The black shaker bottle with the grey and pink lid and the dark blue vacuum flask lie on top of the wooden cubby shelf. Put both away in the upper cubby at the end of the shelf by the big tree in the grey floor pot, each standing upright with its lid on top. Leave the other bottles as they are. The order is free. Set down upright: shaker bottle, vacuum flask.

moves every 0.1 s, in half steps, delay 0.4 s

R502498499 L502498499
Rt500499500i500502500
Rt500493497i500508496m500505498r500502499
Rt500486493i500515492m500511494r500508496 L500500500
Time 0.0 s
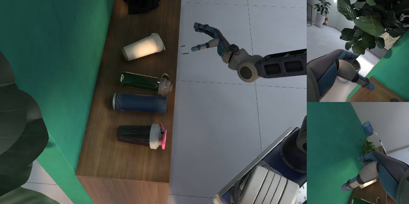C558 R536705440402509516515492599081t513490603i518589604m503590605r489590602e635659372 L503748293444513582583499556080t513510603i518411604m503411605r489410602e560668296

Rt499483489i500519487m500517488r500512493
Rt500486489m500512491r500517488
Rt500493493i500509492m500509493
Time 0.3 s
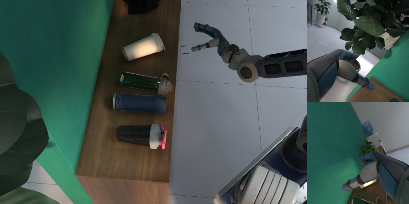C558 R536705440402509516515492599081t513489603i518590604m503590605r489590602e635659372 L503748293444513582582499557080t513510603i518411604m503411605r489410602e560668296

Rt501497496i500504496m500506496r500508493
Ri500501498m500504497
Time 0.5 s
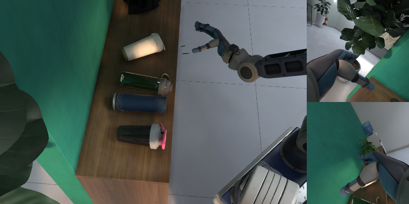C558 R536705440402509516515492599081t513480599i518598600m503597601r489595600e635659372 L503748293444513582582499557080t513510603i518411604m503411605r489410602e560668296

Ri500499500m500501499r500501499
R495502496504496499500
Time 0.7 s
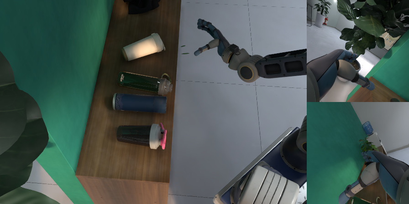C558 R536705440402509516515492599081t512471592i518608592m503606595r489606593e635659372 L503748293444513582583499556080t513510603i518411604m503411605r489410602e560668296

R486506490511490499500
R477510485518486497500t499500500
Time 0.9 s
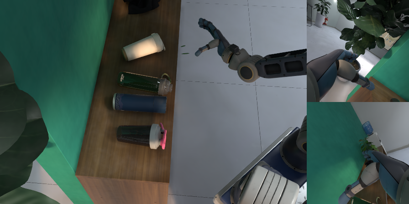C558 R536705440402509516515492599081t513470590i518610590m503610592r489610589e635659372 L503748293444513582583499556080t513510603i518411604m503411605r489410602e560668296

R472512481524482497500t499501501m500499501r500499501
R469514478526478497500
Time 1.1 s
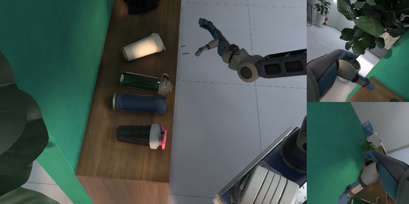C558 R536705440402509515515492599081t513469589i518609590m503610591r489610588e635659372 L503748293444513582583499556080t513510603i518411604m503411605r489410602e560668296

R468516476526474497500t500501501i500499501m500499501
R464516474528474496500t500502501r500499501
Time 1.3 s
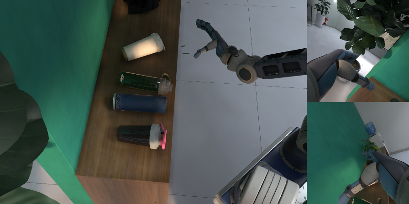C558 R534706439401509511510487599081t513469589i518609590m503610591r489610588e633659373 L503748293444513582582499556080t513510603i518411604m503411605r489410602e560668296

R463518476528474496500t500505504i500497502m500498501r500499501
R463516476528476496500t500501501i500499501
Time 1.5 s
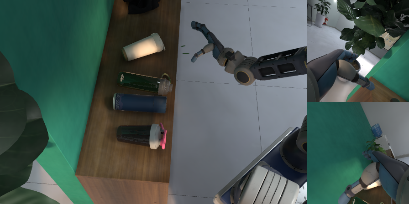C558 R530708436401510505503477597081t513470590i518609590m503610592r489610589e629659375 L503748293444513582582499556080t513510603i518411604m503411605r489410602e560668296

R463514476528476496500t500503502i500498501m500498501r500499501
R464516474528474496500t500499499i500499500
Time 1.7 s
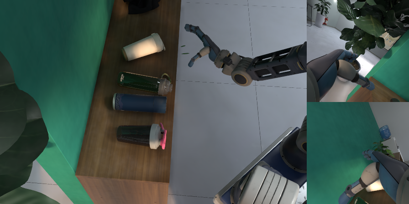C558 R527710433401511496493468594081t513470590i518609591m503609592r489609589e625660378 L503748293444514582583499556080t513510603i518411604m503411605r489410602e560668296

R466516475528474496500t500503502i500497502m500498501r500499501
R466518475528476496500t500499500i500501500m501500500
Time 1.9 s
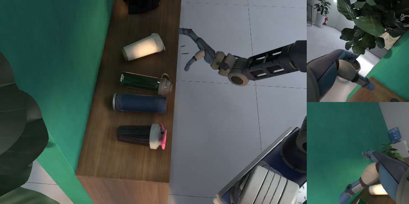C558 R522712431402514488484458589081t512473592i518607592m503608593r489609590e620661381 L503748293444514582582499556080t513510603i518411604m503411605r489410602e560668296

R468518476528476496500t500504503i500498502m500499501r500499501
R470520476528474498500t500499499i500501500m500500501
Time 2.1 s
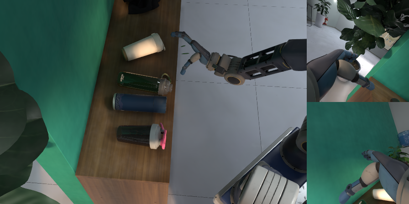C558 R518714428403517481475449582081t513473593i518606592m503607593r489608590e616663384 L503748293444514582582499556080t513510603i518411604m503411605r489410602e560668296

R471522479528474498500t500504502i500497502m500498501r500498501
R473524479528476498500t500499500i500499501m500500499
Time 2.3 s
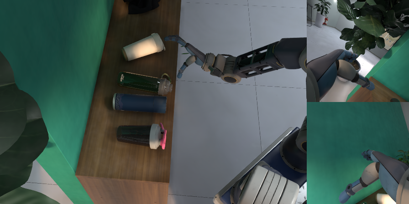C558 R514716425406521474466441573081t513474593i518605593m503606594r489608591e612664386 L503748293444514582583499556080t513510603i518411604m503411605r489410602e560668296

R475524478528476498500t500503502i500497501m500499500
R477526479528476498500t500498499i500499501
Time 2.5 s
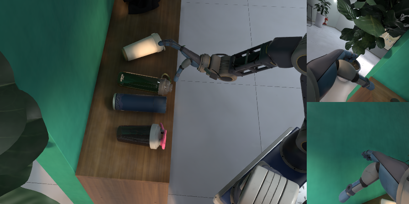C558 R510718422409526468459434563081t513475594i518605594m504606594r489607591e608666389 L503748293444514582582499556080t513510603i518411604m503411605r489410602e560668296

R477528479528474498500t500503502i500497502m500498502r500499501
R479530479528474498500t500498499i500501500m500501500
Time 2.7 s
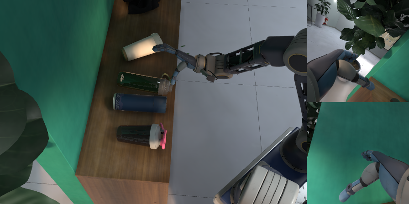C558 R507721420413530462453428551081t513476594i518604594m503605595r489606592e604668391 L503748293444514582582499556080t513510603i518411604m503411605r489410602e560668296

R483530480530476499500t500504502i500498501m500499500r500499501
R485532481529476500500t500498499i500501500m500501500r500499501 L502498499
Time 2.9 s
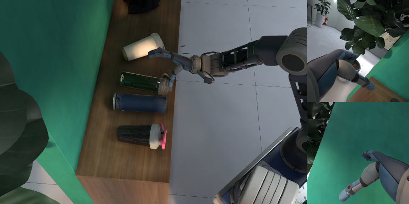C558 R504724417417535458448424539081t513476595i518603595m503605594r490606592e601671394 L503748293444514582582499556080t513510603i518411604m503411605r489410602e560668296

R485534481527474500500t500502501i500498501m500499501r500498501
R487536481527474500500t500499500i500501500m500498502r500499501
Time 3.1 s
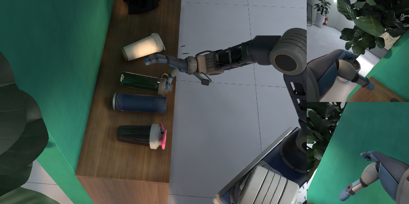C558 R502728415421541454444421525081t513477596i518602596m503604595r490605592e597673396 L503748293444514582582499556080t513510603i518411604m503411605r489410602e560668296

R489538482527474500500t500503502i500496502m500498501r500499501e465528504
R491540483527474500500t500499500i501500500m500498502
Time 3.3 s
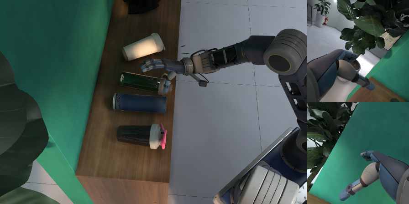C558 R500732413426547452442419511081t513478596i518602596m503604595r490605593e594676397 L503748293444514582583499556080t513510603i518411604m503411605r489410602e560668296

R493542481529474502500t500503502i500496502m500499501r500499501
R497542482529474502500t500499499i500501500m500501500
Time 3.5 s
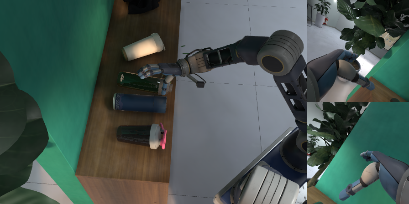C558 R498736411431552450442419497081t513477596i517601596m503604596r490603594e591678399 L503748293444514582582499557080t513510603i518411604m503411605r489410602e560668296

R498544485527476502500t500503501i500498501m500499500r500498501
R498546485527476502500t500499499i500501499m499500500
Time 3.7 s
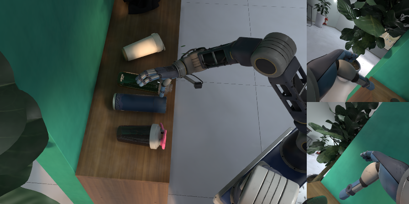C558 R497741409436557449442420483081t513478597i518600597m503603597r490603594e587681400 L503748293444514582582499557080t513510603i518411604m503411605r489410602e560668296

R497546482527474502500t500499500i500499500m500499501
R499546483529474500500t500501500m500500501
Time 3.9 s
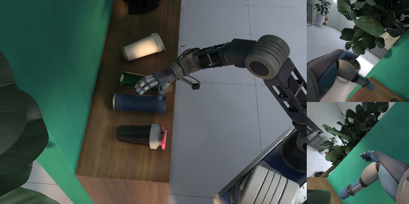C558 R497746407441562449446422468081t513479597i518599598m503602597r490603595e583685401 L503748293444514582582499557080t513510603i518411604m503411605r489410602e560669296

R498546485529474500500t500506503i500496502m500498501r500499501
R499546483527474502500t500501500i500502499m500499500
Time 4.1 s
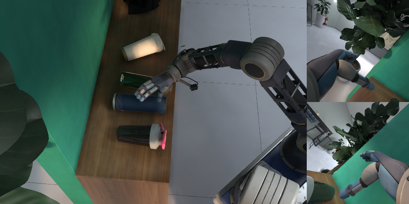C558 R496751405445567450450426456081t513480597i518599598m503602597r490602595e581687401 L503748293444514582582499557080t513510603i518411604m503411605r489410602e560669296

R499546483527474502500t500505503i500499501m500497501r500498501
R498542485527476502500t500498500i500501501m500498502
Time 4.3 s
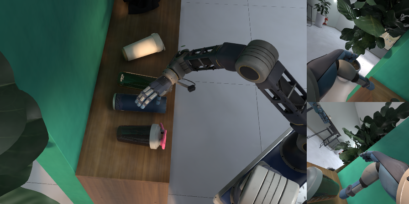C558 R496757404450572452455431444081t513479597i518599598m503602598r490601595e578690401 L503748293444514582582499556080t513510603i518411604m503411605r489410602e560669296

R498538485523478501500t500502502i500498501m500499501
R500532487518482501500t500509503i500494502m500497501
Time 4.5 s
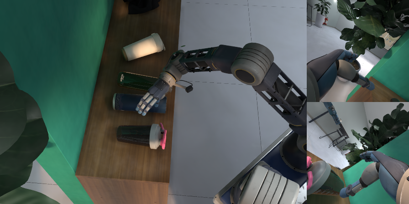C558 R496762402454577456461438432081t513482598i518597599m503601598r490601596e575693401 L503748293444514582582499557080t513510603i518411604m503411605r489410602e560669296

R501526490516486501500t500498499i500499500m500499501
R502516494512490502500
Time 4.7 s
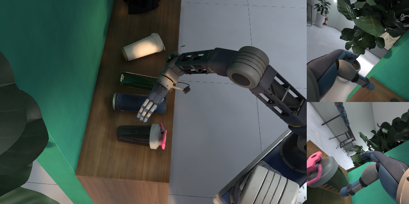C558 R496768400458581459469445423081t513483599i518599598m503600599r490600596e572696400 L503748293444514582582499557080t513510603i518411604m503411605r489410602e560669296

Ri500503499m500501500
hold
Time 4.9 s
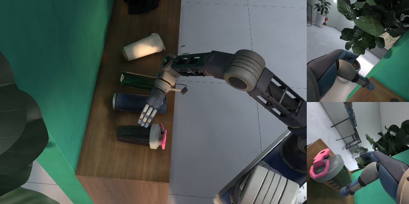C558 R495772399460584462476451416081t513483600i518597599m503599600r490599597e570698399 L503748293444514582582499557080t513510603i518411604m503411605r489410602e560669296

hold
hold
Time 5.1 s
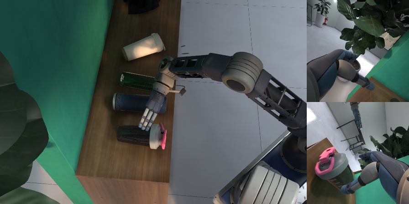C558 R495775398462586466480456413081t513485600i518596600m503598600r490599597e568700398 L503748293444514582582499557080t513510603i518411604m503411605r489410602e560669296

hold
hold
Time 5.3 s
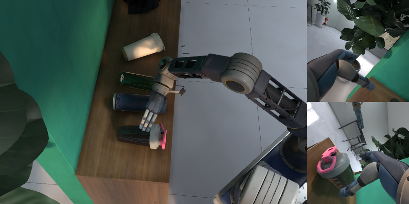C558 R495775398462586466481457412081t513481599i518598599m503599600r490599597e568700398 L503748293444513582582499556080t513510603i518411604m503411605r489410602e560669296

R502496499
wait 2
R501500498
R494516492
R486532485
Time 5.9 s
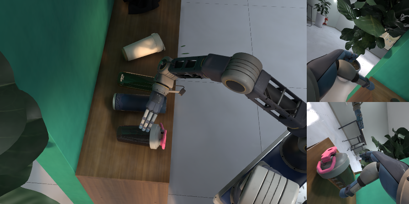C558 R496775398462586466481457412081t513481599i518598599m503599600r490599597e568700398 L503748293444513582582499557080t513510603i518411604m503411605r489410602e560669296

R483542480
R481546480m500499500r500499501
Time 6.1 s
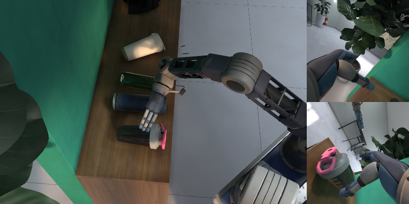C558 R496775398462586466481457412081t513481599i518598599m503599600r490599597e568700397 L503748293444513582583499556080t513510603i518411604m503411605r489410602e560669296

R482544482501500498500
R484538485t500505503i500496503m500495503r500496503
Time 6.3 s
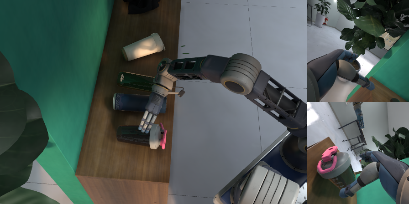C558 R494778397462586466481457412081t513481599i518598599m503599600r490599597e567701397 L503748293444513582582499557080t513510603i518411604m503411605r489410602e560669296

R488530486r500495503
R489526488t500505502i500494503m500496503r500495503
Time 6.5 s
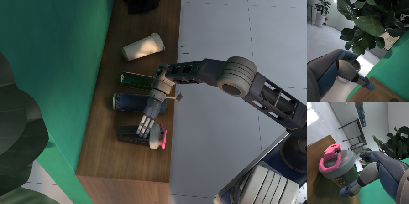C558 R492783395462586466481457412081t513481599i518598599m503599600r490599597e565704397 L503748293444514582583499556080t513510603i518411604m503411605r489410602e560669296

R492520491t500505502m500499500r500496502
R495512494t500509503i500495502m500498500
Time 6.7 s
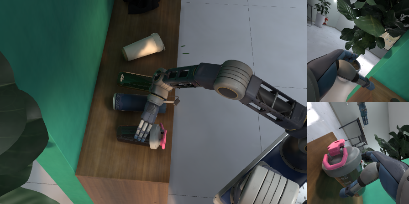C558 R490788393463586466481457412081t513481599i518598599m503598600r490598598e563708397 L503748293444514582583499556080t513510603i518411604m503411605r489410602e560669296

R499504496t500502501i500498501m500497501
Rt500504501i500497501m500498501r500496501
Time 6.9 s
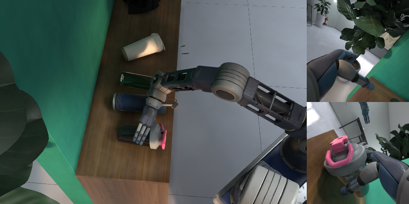C558 R489791392463586466481457412081t513484601i518595602m503594603r490595600e561711397 L503748293444514582582499556080t513510603i518411604m503411605r489410602e560669296

hold
Rt501505501i500496501m500499500r500496501
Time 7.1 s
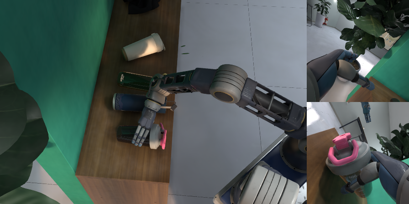C558 R488793391463586466481457412081t513487602i518592603m503593603r490592601e560713397 L503748293444514582582499557080t513510603i518411604m503411605r489410602e560669296

hold
Rt501503501i500497501m500496501r500498500
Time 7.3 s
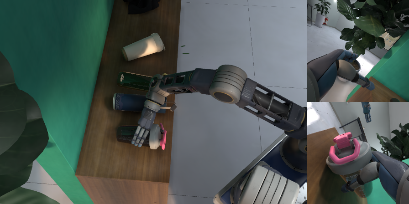C558 R488793391463586466481457412081t512489603i518591603m503591604r490591601e560713397 L503748293444513582582499557080t513510603i518411604m503411605r489410602e560668296

Rt501508503i500493503m500494502r500495500
Rt501509503
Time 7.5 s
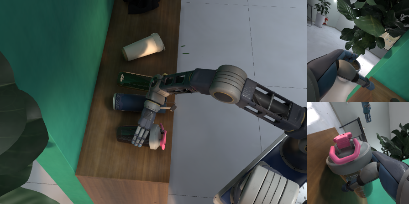C558 R488793391463586466481457412081t512491603i518589603m503591604r490588602e560713397 L503748293444513582582499557080t513510603i518411604m503411605r489410602e560669296

Rt501512503i500490503m500495501r499495500
Rt501515503
R502500499t501515504r500498500
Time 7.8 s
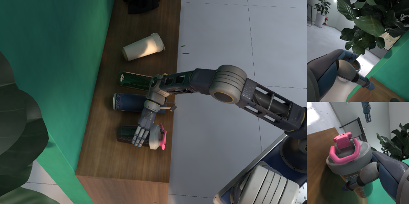C558 R488793391463586466481457412081t512492603i518588604m503590604r490587602e560713397 L503748293444513582582499557080t513510603i518411604m503411605r489410602e560669296

R502488499t501515504r500498500
R504472499t502516504i500490503m500499500r500497500
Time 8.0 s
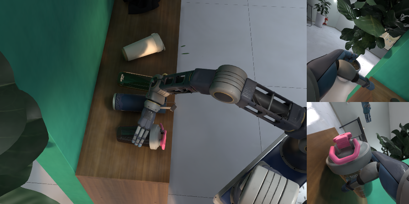C558 R488793391463586466481457412081t512489603i518591603m503585605r490583602e560713397 L503748293444514582582499557080t513510603i518411604m503411605r489410602e560669296

R506452500498502501500t502519504
R513442500496502499500t501521504i499488503m500498500
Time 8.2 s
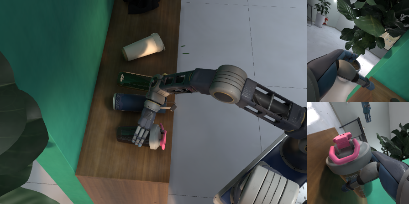C558 R488793391463586466481457412081t512491603i518589604m503583606r489581602e560713397 L503748293444514582582499556080t513510603i518411604m503411605r489410602e560669296

R523436499495504494500t500521504i499486504e521454485
R532434497492508493500t500520504i499485504m500497500r501496501
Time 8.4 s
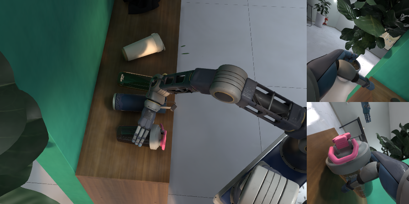C558 R488792391463586466481457412081t512488603i518589604m503583606r489582602e560712396 L503748293444514582583499556080t513510603i518411604m503411605r489410602e560669296

R534438498490510493500t500521503m500496500
R532448499490508493500
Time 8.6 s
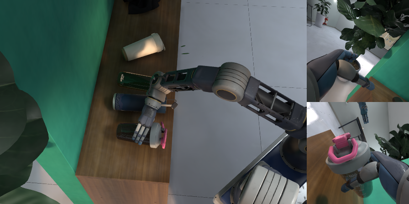C558 R488787391463586465480456413081t513490604i518590604m503583606r489581602e562709396 L503748293444513582583499556080t513510603i518411604m503411605r489410602e560669296

R519470499495504494500t501526504i500484504m500497500r500498500
R506488500499502498500t501525504i500483504m500497500r500497500
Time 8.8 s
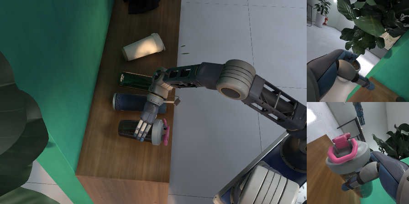C558 R491780390464586464477455414081t513491604i517590604m503583606r489581602e564704395 L503748293444513582582499556080t513510603i518411604m503411605r489410602e560669296

R502498499t500526503i499482504m500496500
R502498499t501528503r500496500
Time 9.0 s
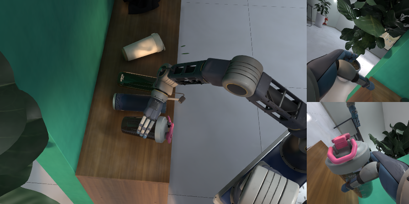C558 R495773390465586462473452417081t512491604i517589604m503582606r490581603e568698394 L503748293444513582583499556080t513510603i518411604m503411605r489410602e560669296

R504498499498500499500t501530503
R521500498493504496500t501529503i500481504m500495500r500495500
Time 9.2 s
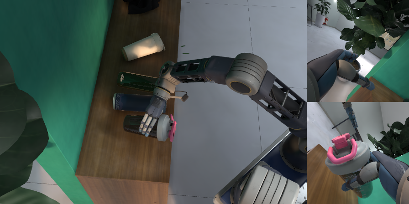C558 R496771390466586462471451418081t513492604i518589604m503582606r490581602e570695393 L503748293444513582582499557080t513510603i518411604m503411605r489410602e560669296

R542504498488508490500t501530503
R561504498483512487500t501531502i500480503m500494500
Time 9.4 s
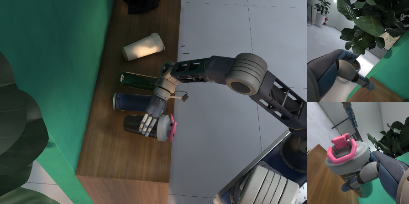C558 R496771390466586461470451418081t512492604i517588604m503582606r490581602e570695393 L503748293444514582583499556080t513510603i518411604m503411605r489410602e560669296

R574506497480514484500
R582508498479516481500t501534502i499481503m500494500
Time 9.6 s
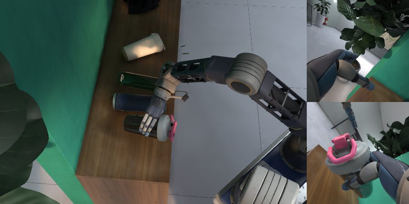C558 R497771390466585460470450419079t513493604i517588604m503582606r489580602e570695393 L503748293444513582583499556080t513510603i518411604m503411605r489410602e560669296

R587510497475518480500
R589512497475518480500t500532502m500492500r501494501
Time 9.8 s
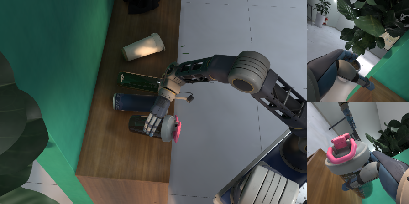C558 R503772390468585457465448423080t512492604i518588605m503582606r489580602e571694394 L503748293444513582583499556080t513510603i518411604m503411605r489410602e560669296

R585514496475518480500
R577518494475518480500
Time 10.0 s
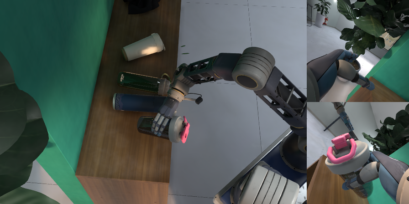C558 R511773389471583452457444429076t513494604i518585605m503582606r489580602e574691395 L503748293444513582583499556080t513510603i518411604m503411605r489410602e560669296

R569526494475518480500e499508518
R559534493475518480500
